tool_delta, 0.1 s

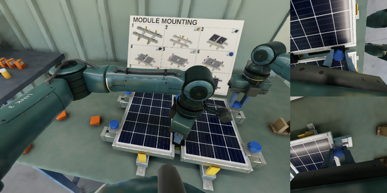R 362 383 371, 2 100 -1, 98 -2 -18, 30. L 112 385 231, 0 100 0, -54 0 -84, 31. Base. Head 8 43. Camera 509, 0 68 73, 100 0 0

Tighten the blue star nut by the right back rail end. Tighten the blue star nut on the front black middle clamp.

R500498500500500500470 L500500500500500500470 B500500500
